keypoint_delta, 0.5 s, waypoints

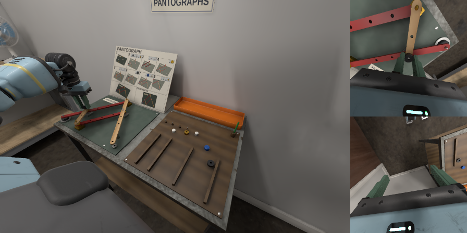R 301 186 5, 0 100 0, -83 0 57, 110. L -448 361 527, 1 100 0, -100 1 -2, 21. Base. Head 34 39. Camera 414, 0 63 78, 100 0 0

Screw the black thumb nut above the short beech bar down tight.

L500500500489500500511500501 B500500500
